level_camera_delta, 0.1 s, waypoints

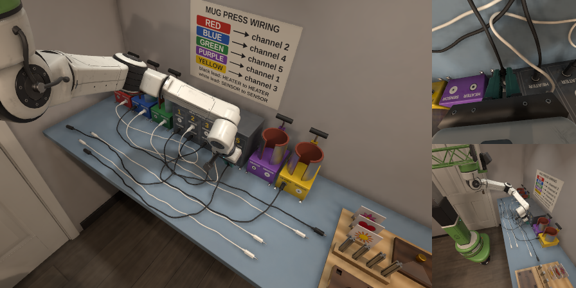R 107 689 630, 23 91 35, -83 0 55, 14. Base. Camera 736, 5 69 72, 100 -8 0

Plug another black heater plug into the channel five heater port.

R508499511500500500486 B500501500
